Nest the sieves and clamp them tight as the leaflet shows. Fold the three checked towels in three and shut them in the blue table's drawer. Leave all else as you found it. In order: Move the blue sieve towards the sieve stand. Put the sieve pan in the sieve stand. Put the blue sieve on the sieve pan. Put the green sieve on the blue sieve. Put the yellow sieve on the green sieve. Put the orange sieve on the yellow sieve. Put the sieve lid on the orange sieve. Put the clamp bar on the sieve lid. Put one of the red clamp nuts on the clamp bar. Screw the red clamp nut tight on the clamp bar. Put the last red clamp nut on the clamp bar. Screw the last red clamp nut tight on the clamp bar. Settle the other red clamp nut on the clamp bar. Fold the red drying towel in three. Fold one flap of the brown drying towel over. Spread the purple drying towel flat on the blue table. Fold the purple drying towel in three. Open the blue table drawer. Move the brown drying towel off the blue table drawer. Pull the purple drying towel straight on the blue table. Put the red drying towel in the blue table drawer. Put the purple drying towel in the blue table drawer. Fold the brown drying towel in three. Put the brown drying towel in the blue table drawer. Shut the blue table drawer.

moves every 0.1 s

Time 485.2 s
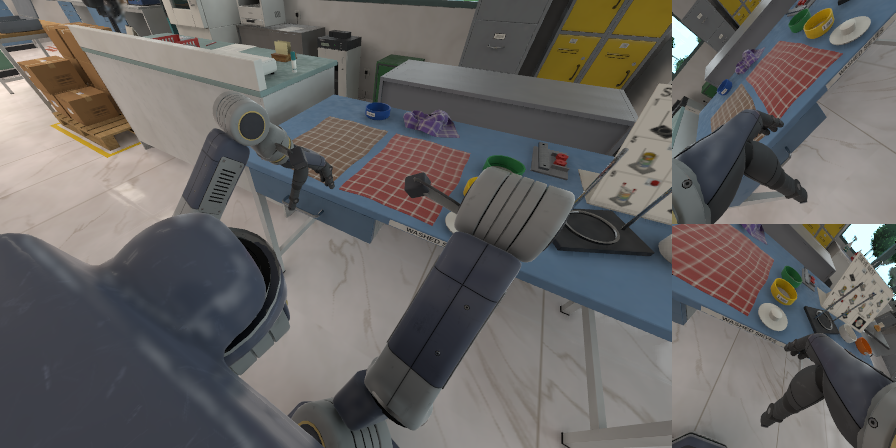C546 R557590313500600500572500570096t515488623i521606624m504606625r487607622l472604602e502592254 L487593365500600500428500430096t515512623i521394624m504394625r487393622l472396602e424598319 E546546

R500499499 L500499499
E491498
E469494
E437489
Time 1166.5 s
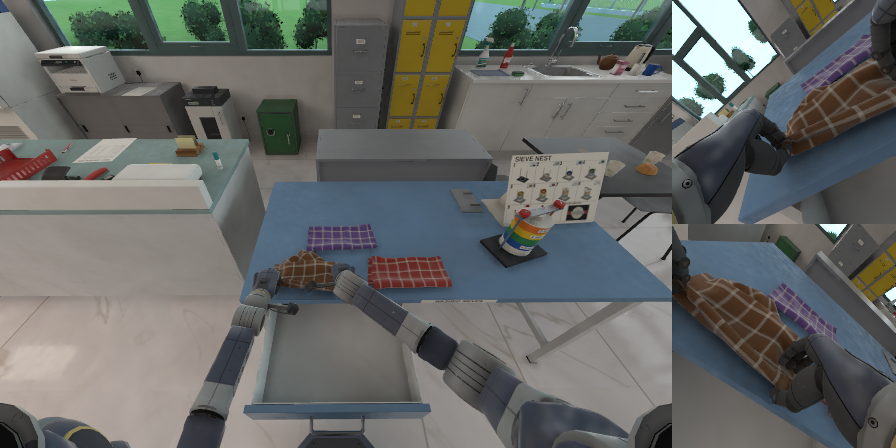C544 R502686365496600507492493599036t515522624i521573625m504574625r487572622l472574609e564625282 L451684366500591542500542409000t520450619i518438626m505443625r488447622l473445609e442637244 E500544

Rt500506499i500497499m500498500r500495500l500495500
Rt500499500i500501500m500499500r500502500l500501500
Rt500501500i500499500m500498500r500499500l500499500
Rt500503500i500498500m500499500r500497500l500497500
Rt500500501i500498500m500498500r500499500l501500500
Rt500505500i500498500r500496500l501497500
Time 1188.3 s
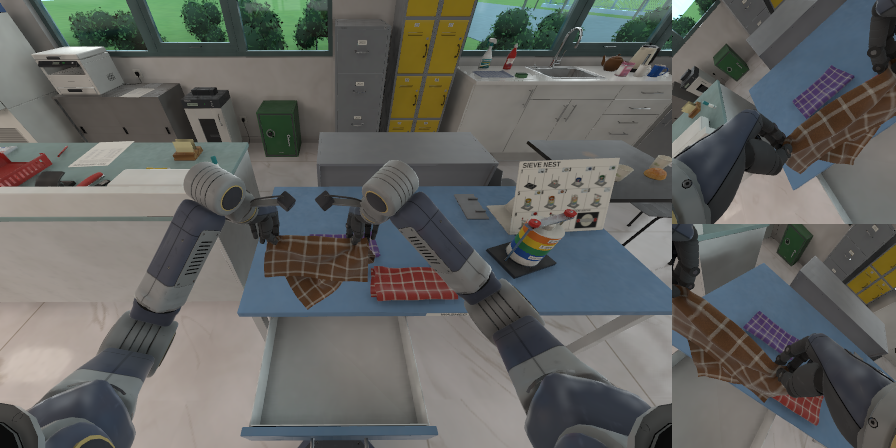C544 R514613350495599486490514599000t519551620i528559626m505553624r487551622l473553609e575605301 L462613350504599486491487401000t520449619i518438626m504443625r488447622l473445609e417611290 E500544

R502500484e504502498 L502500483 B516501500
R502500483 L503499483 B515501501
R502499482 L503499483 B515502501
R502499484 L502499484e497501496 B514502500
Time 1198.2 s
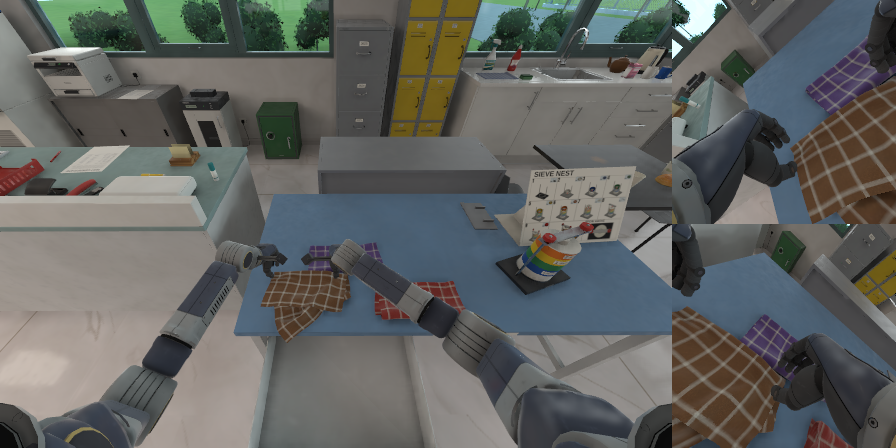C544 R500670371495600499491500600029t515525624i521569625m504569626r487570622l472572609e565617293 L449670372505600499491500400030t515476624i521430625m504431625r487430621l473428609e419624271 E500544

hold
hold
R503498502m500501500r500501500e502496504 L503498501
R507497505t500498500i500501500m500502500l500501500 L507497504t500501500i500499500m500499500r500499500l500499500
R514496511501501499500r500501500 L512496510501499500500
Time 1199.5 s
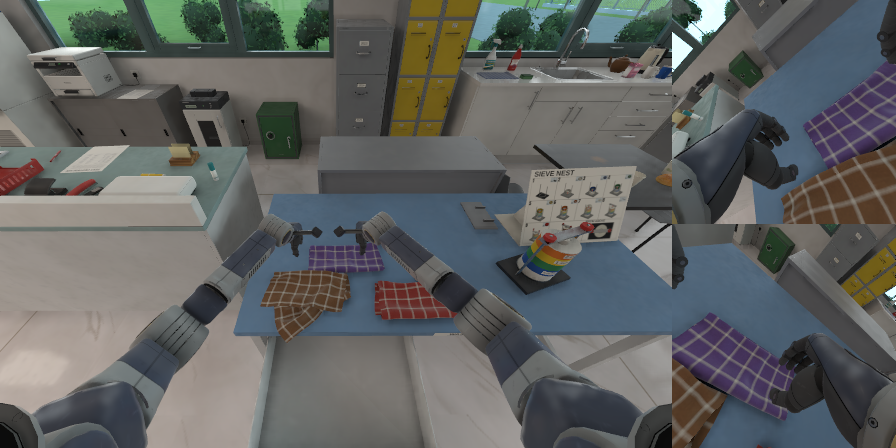C544 R524663393498600502495498600040t515520624i521574625m504574626r487575622l472576609e570608299 L469663391502600502499502400040t515481624i521426625m504426625r487425622l473423609e429613294 E500544

R527491524t500498500i500502500m500502500r500502500l500502500 L524491522502497502500t500502500i500498500m500498500r500498500l500498500
R526492521501501499500 L521492520
R521493518501501499500l500501500 L519493516501498501500
R515495512t500499500 L513495511
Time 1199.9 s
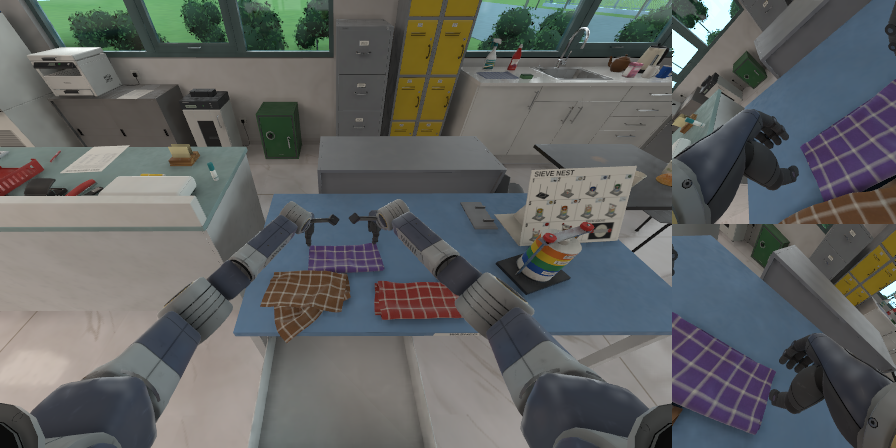C544 R535660403499600503496497600043t515518624i521576625m504576626r487576622l472578609e570602303 L479661400500600503502503400043t514482624i521424625m504424625r487423622l473422609e440605303 E500544

R508496506 L507496506501499500500
R503497502 L502498501
R500498499501500499500 L501498499
hold
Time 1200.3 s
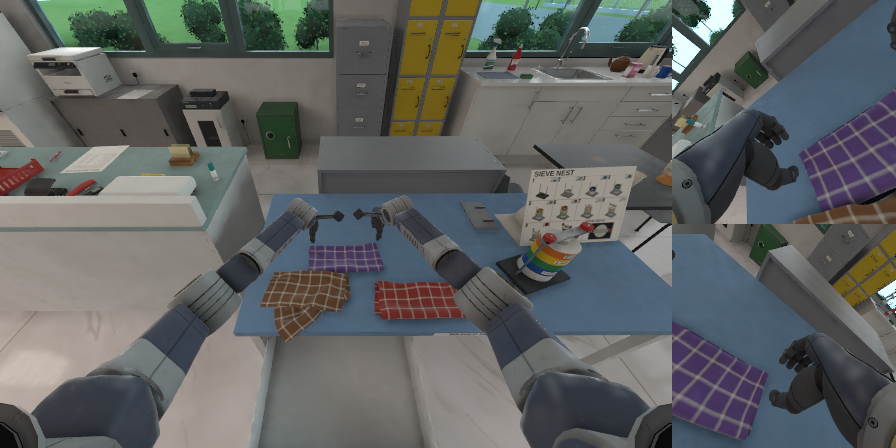C544 R538660405499600504496496600044t515518624i521576625m504576626r487576622l472578609e570601304 L481660402500600504503504400043t514482624i521424625m504424625r487423622l473422609e443603305 E500544

hold
hold
hold
L499500498
R499499498 L498500498
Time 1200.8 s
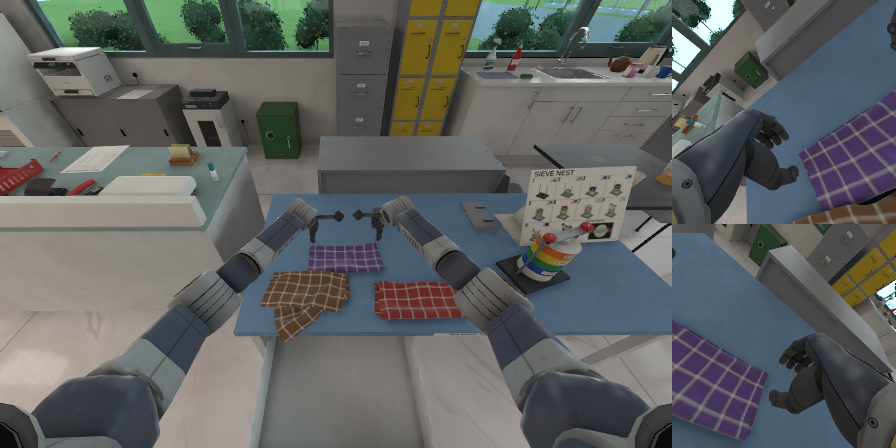C544 R538660405500600504496496600044t515518624i521576625m504576626r487576622l472578609e570601304 L481660402500600504503504400043t514482624i521424625m504424625r487423622l473422609e443603305 E500544

hold
hold
hold
hold
R500504499e498502502 L500503499e502501502
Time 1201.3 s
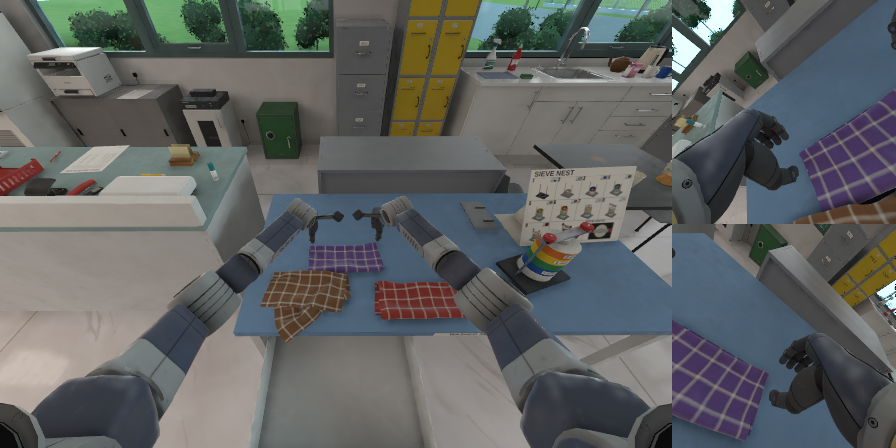C544 R537660405500600504496496600044t515518624i521576625m504576626r487576622l472578609e570601304 L481660402500600504503504400043t514482624i521424625m504424625r487423622l473422609e442603305 E500544

R500511499e498509502 L500511499e502509502
R500519498e497517502 L499519498e503517501
R500524499e495520501 L500524498e504519501
R500523499e496520501 L500523499e504519501
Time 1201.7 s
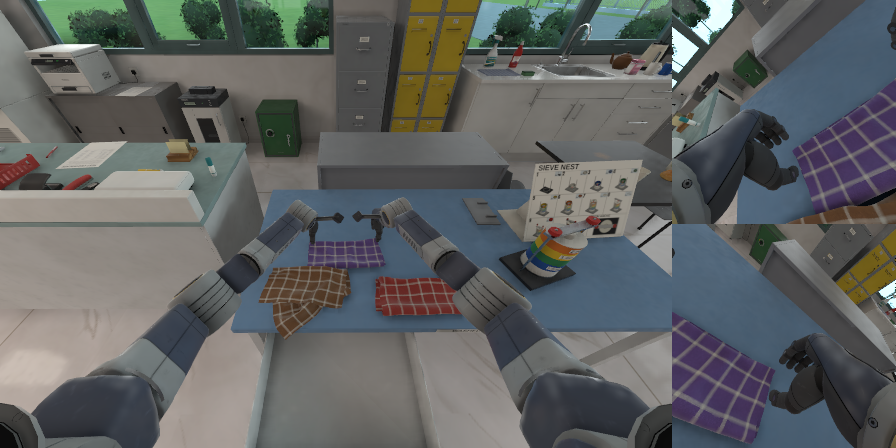C544 R538662405500600504496496600044t515518624i521576625m504576626r487576622l472578609e569600305 L481662402500600504503504400043t514482624i521424625m504424625r487423622l473422609e443602305 E500544

R500520498e498519501 L500520499e503519502
R500519498e498519501 L499519498e502519501
R500519498e497519502 L499519498e502518501
R499518498e497518502 L499518498e502518502
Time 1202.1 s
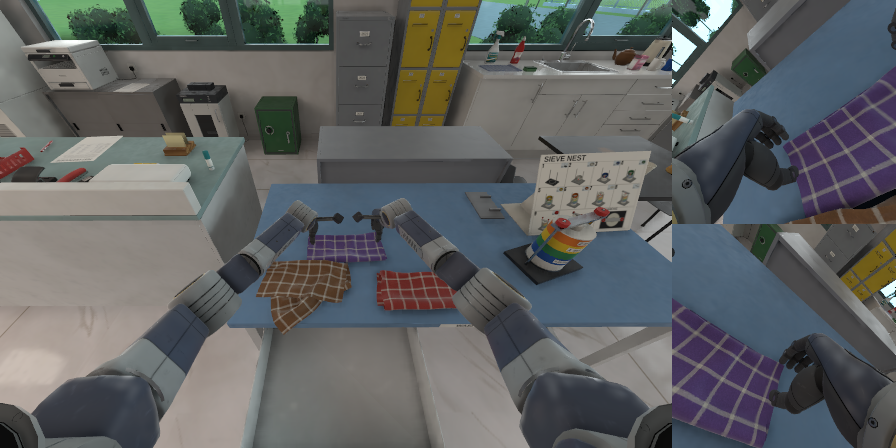C544 R538662405500600504496496600044t515518624i521576625m504576626r487576622l472578609e569600305 L481662402500600504503504400043t514482624i521424625m504424625r487423622l473422609e443602305 E500544

R499513499e499517502 L500513499e501517502
R500505499e500511502 L500506499e501511502
hold
L500498498
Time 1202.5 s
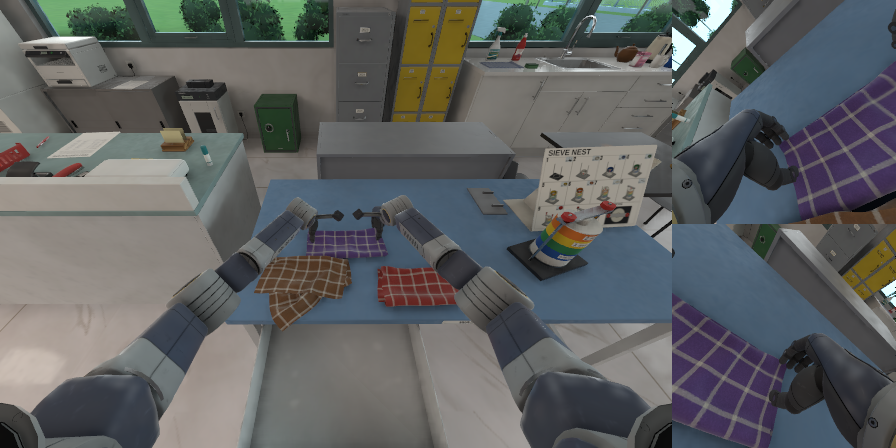C544 R538659405500600504496496600044t515518624i521576625m504576626r487576622l472578609e570601305 L481660403500600504503504400043t514482624i521424625m504424625r487423622l473422609e442603305 E500544

hold
hold
R499504497 L500504496
R499508495 L501507493
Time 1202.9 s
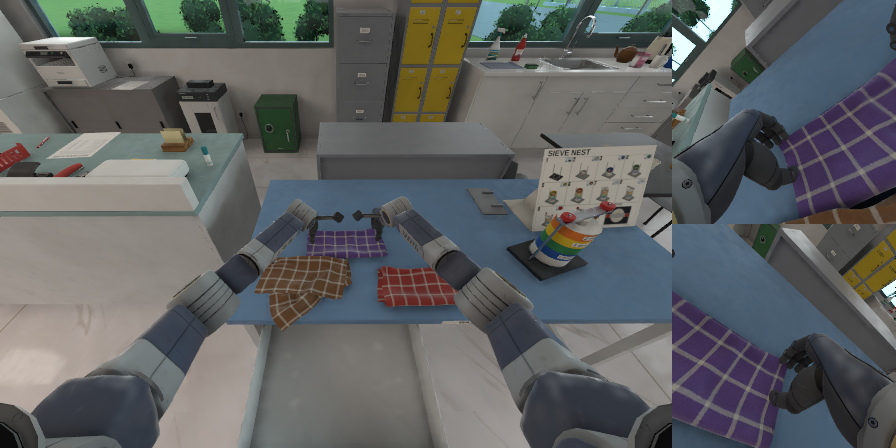C544 R537660405500600504496496600044t515518624i521576625m504576626r487576622l472578609e570601305 L481660402500600504503504400043t514482624i521424625m504424625r487423622l473422609e442603305 E500544

R499509496500501501500 L500509494
R499508498 L499508497
R499508499500500500500 L500509498
R500509498 L500509499
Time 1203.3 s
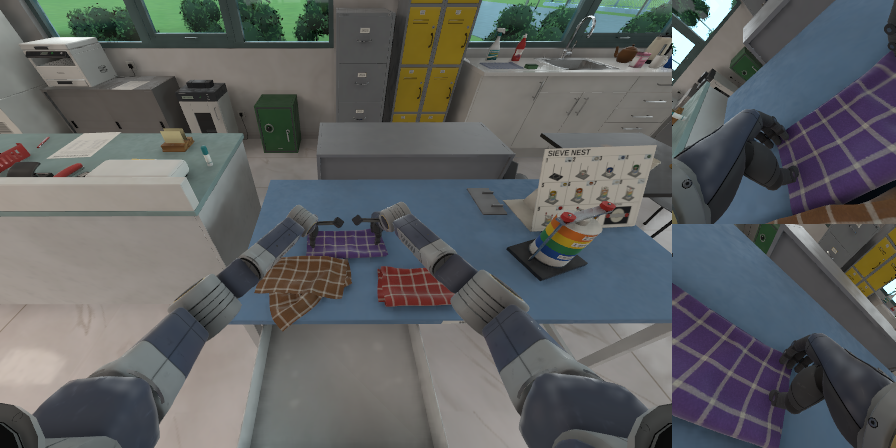C544 R537665405500600504497496600044t515518624i521576625m504576626r487576622l472578609e568602304 L481665401500600504503504400043t514482624i521424625m504424625r487423622l473422609e443605304 E500544

R500508498 L500508499
R500508498 L499507498
L499507498t501500500
hold
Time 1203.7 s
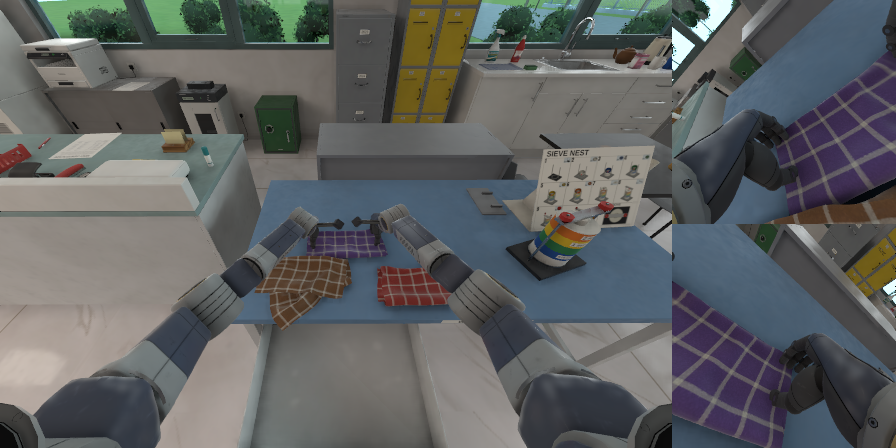C544 R537666406500600504497496600043t514518624i521576625m504576626r487576622l472578609e567602306 L481666402500600504503504400043t514482624i521424625m504424625r487423622l473422609e444605305 E500544

R501507499t501503500i500498500m500498500r500494500l500494500 Lt501496500i500502500m500501500r500506500l500505500
R501507499t501511499i500494499m501496499 Lt502487498i500506499m500503499
Rt502519496i500490498m501494498 L499507499500499501500t503478496i500511498m500505499
Rt502519496i500491498r500497500l500498500 Lt503478495i500511498m501506499r500502500l500502500
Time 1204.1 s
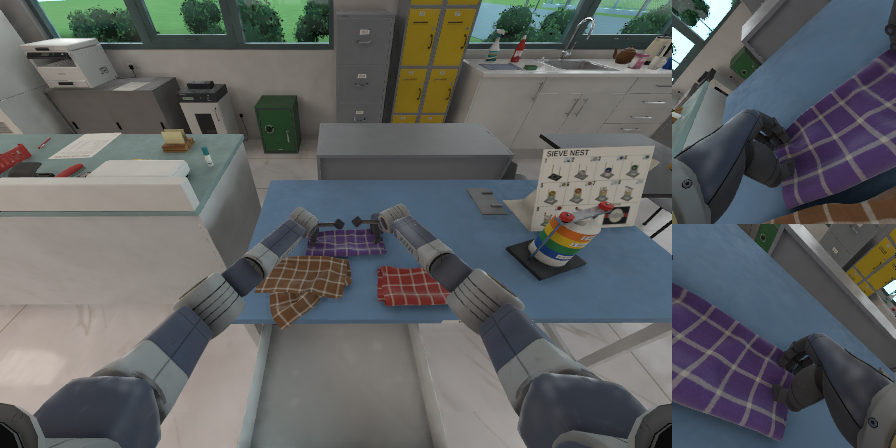C544 R537666406499600504497496600025t515530622i521568624m504572624r487571622l472573609e567602306 L481667402499600504503504400023t516467621i521432624m504427624r487429622l473426609e445604305 E500544

Rt502518495i500491498m500493499r500497500l500497500 Lt502480494i499511498m501508499r500503500l500504500
Rt501508498i500495499r500496500l500496500 Lt501491498i499506499m500506500r500504500l500505500
R501504497t500507498i500494499m500495500r500496500l500496500 L498504497500500500500t500497500i500505499m500505500r500505500l500506500
R501504497500500500500t500503500i500496500m500497501r500496500l500496500 Lt500502502i500503500m500503501r500505500l500505500
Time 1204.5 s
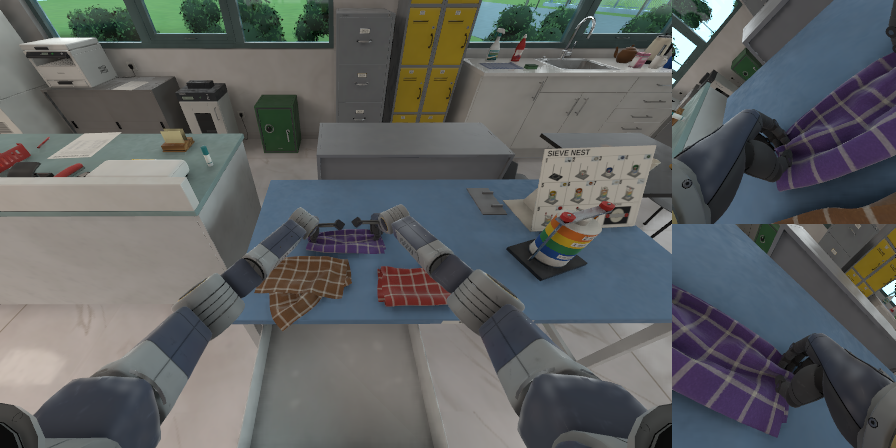C544 R537667406500600505497495600010t517540620i521563623m504567623r487566622l472568609e567602305 L481667402500600505503505400008t517458619i521437623m504434623r487434622l473433609e444605304 E500544

Rt500509498i499493499m500495500 Lt500500501i500504500m500503501r500504500
Ri499492499m500495500r500497500l500497500 L499504498500500500500r500503500l500503500
Rt501515494i500488497m500493499r500497500l500497500 Lt501492497i500508498m500505499r500503500l500503500
R501504497500500500500t501514495r500497500l501497500 Lt500492497
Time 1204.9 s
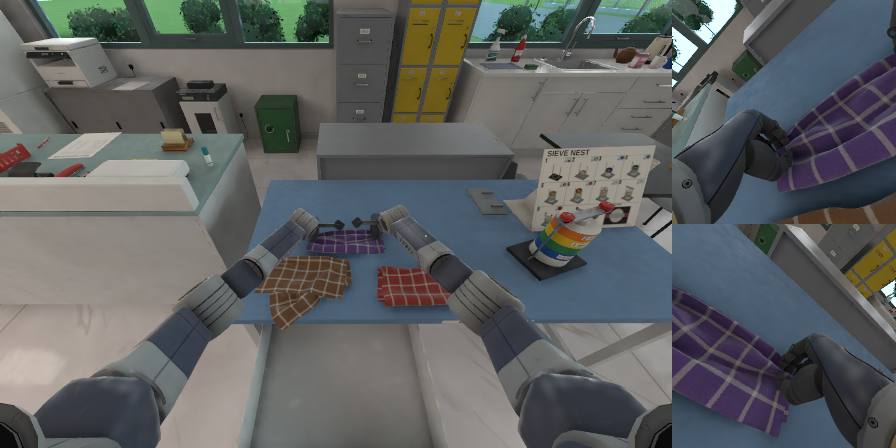C544 R537667406499600506496494600001t517545619i521560624m504562623r487562622l472564609e567603305 L481667402500600506503506400006t516458620i521438624m504436623r487439622l473437609e444605304 E500544

Rt501518492i500485495m500493499r500497500l501497500 L499504498500499500500t502484493i500512496m500507498r500502500l500502500
R501504498500501500500m500494499r500497500l500497500 Lt502482492i499514496m500507499
R501504498501501500500t502519490i499484494m500492498r500497500l500497500 L498504498500500500500t503479489i499516494m500507498r500501500l500501500
Rl500497500 L498504498501500500500t503477488i499517494m500508498r500502500l500502500
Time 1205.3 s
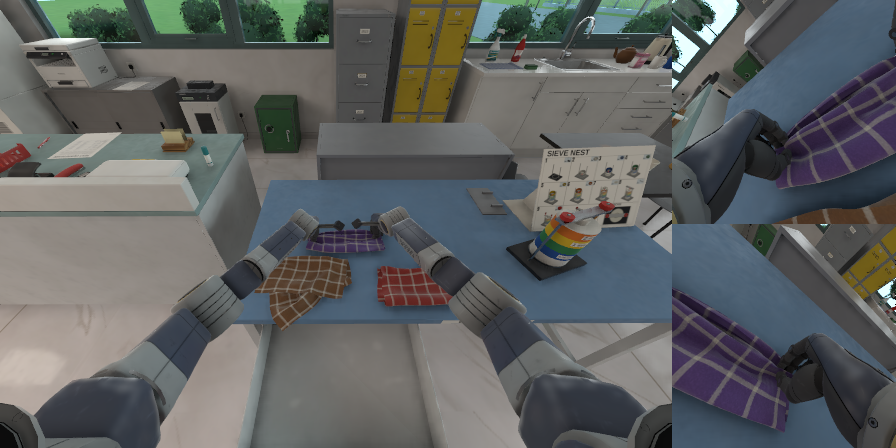C544 R537667406499600508497492600000t518545619i521560624m504560623r487559622l472561609e568603304 L481667403500600507503507400001t516456620i521440624m504439623r487440622l473438609e444605304 E500544

R501504498501500500500t502521489i499483494m500492498r500498500 Lt504477488i499517493m500508498r500503500l500503500
Rt502522488i499482493m500492497r500498500l500498500 L498504498501500500500t504476488i499518493m500508498
R501505498501500500500t502523488m501491497 L498505498502500501500t504476487i499519493m501509497r500502500l500502500
R501505498502500500500i498481492r500498500l500498500 L498505499502499501500t504476487r500502500l500502500
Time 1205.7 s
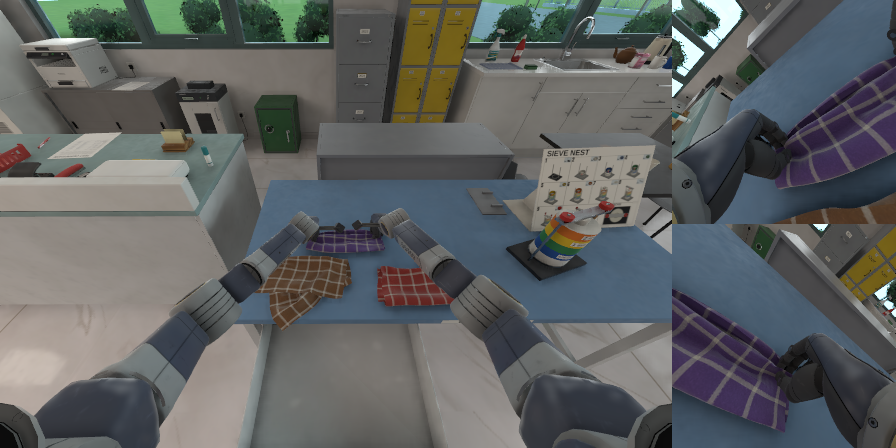C544 R537667406499599511497489599000t518546620i522560625m504559624r487556622l472558609e568604304 L481666403499599511503511401000t515455620i519440625m504441624r487443622l473441609e443607303 E500544

R500505498502500500500 L498505499502499500500t504475486i500520492m501510497r500502500
Rt502524487i498480492m500491497 Ll500502500
Rm500491497r500499500 Lt505474486i500520492r500501500
Rl500499500 Lm500510496r500501500
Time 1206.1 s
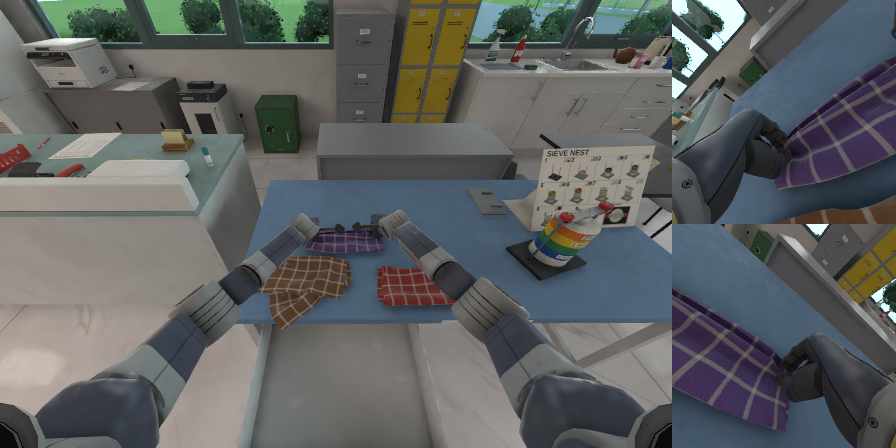C544 R537667407499599513496487599000t517546620i518560625m504558624r487555622l472557609e569605303 L481666403500599513503513401000t515456621i519440625m504441624r487445622l473443609e442607303 E500544

Ri502479492m500491497r500499500 L498505498i500521492
Lt505473485m500510496r500501500l500501500
R501505498t503525486i500478491m500490496r500499500l500499500 Li501521491r500501500
Rr500498500 Li501522491m501511496r500501500
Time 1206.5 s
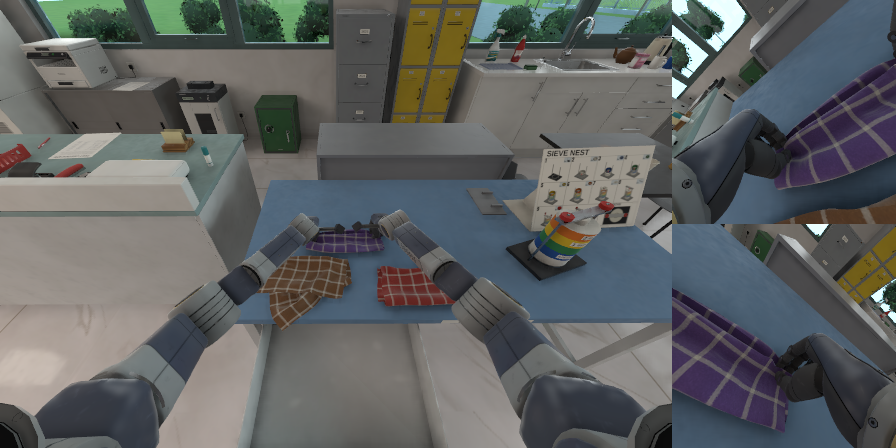C544 R537666407499599513496487599000t518546620i523560625m504558624r487554622l472555609e569605303 L481666403500599513503513401000t514456621i517441625m503442624r487446622l473444609e442608303 E500544

Lr500501500
Rm501490496 Lt506472485l499501500
Lr500501500
hold
R501505498 Lm500511495l500501500
R501504498499501499500i498478491 L498504499t505472484
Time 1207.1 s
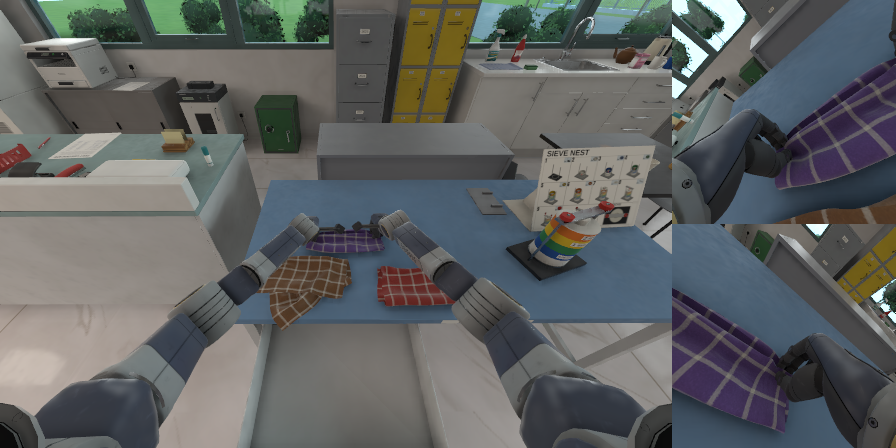C544 R537666407499599513496487599000t518546620i522560625m504558624r487553622l472555609e569605303 L481666403500599513503513401000t515455621i519441626m504442625r487448622l472445609e442608303 E500544

R501501498 L498502499498500500500
R501498498498501500500t502526486l500499500 L498499498498501500500
R500495498498501500500m501489496 L499495498i501523490r500501500
R500491497498502500500i497478490r500499499 L500492498498501500500
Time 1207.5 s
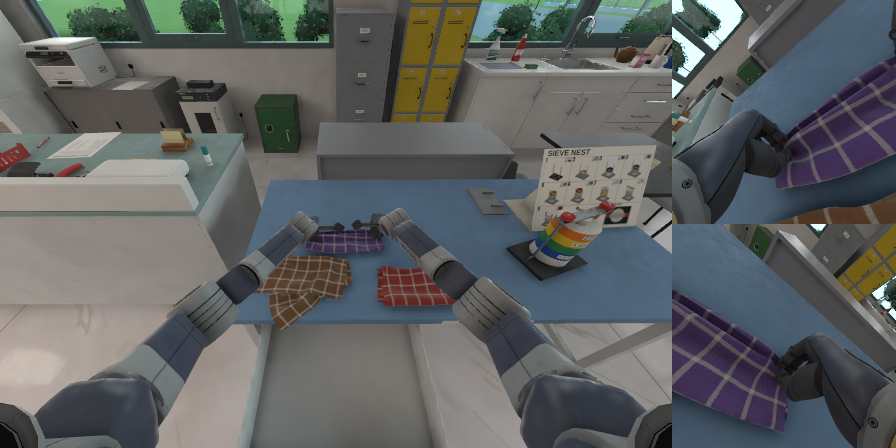C544 R537665405499599511498489599000t518546621i522560626m504557625r487553622l472554609e569605302 L481665402500599511502511401000t514455621i518441625m503442625r487448622l472446609e441607302 E500544

R499487497t502527485i497477490m501489495r500498499l500499500 L500488498498502500500
R499485496499501500500m501489495 L500485497
R499483495498501500500i499476490 L500483497498501500500
R500480495497501500500i491481492l500499500 L500480497
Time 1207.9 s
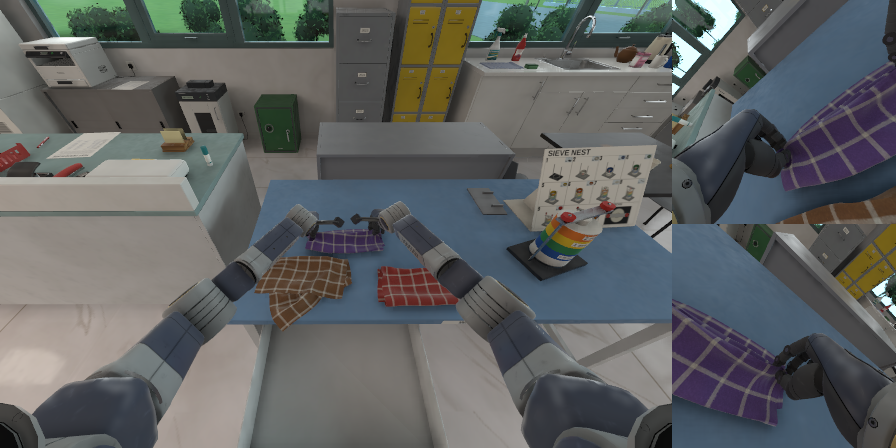C544 R536660404499600508500492600000t518548620i527557625m504556625r487551621l472554609e571604302 L481660401500600508500508400000t513455621i516441625m503443625r487449622l472446609e440606303 E500544

R501477495497500500500t502526485i492480491m501489494r500499500 L501477497498500500500
R501475494497500499500i494477490e506489505 L501475497497500500500e497488507
R500474493497500500500i490480491m500488494l500499500 L500474497497500500500
R500473494497500500500 L500473496497500500500
